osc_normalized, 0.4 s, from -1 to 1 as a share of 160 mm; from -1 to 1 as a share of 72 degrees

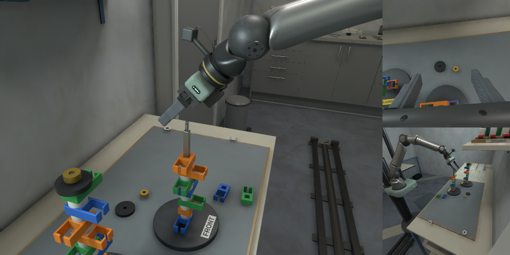R 704 221 317, 67 -3 -74, -4 -100 0, 76. Base. Camera 496 734 566, 27 -84 -46, -95 -32 2

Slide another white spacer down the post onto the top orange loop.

[0.284, -0.490, -0.149, 0.003, -0.029, -0.020, -0.38, 0.000, 0.000, 0.000]
